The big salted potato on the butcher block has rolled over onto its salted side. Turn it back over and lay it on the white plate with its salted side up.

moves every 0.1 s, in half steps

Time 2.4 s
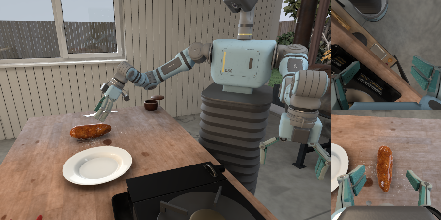C520 R426586475445580477461500592101e479562540 L584584373500600500590500457120e608545425

R498504499
R488524492
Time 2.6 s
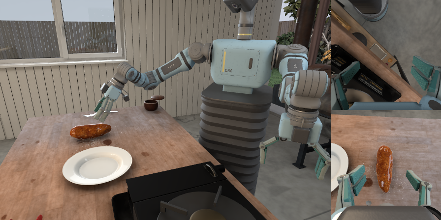C520 R426586475445581477461500592101e479562540 L584584373500600500590500457120e608545425

R475548486
R465564483
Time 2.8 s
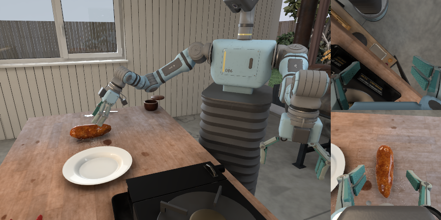C520 R423592473446581477461500592101e480565537 L584584373500600500590500457120e608545425

R463570482500500500500
R469560484
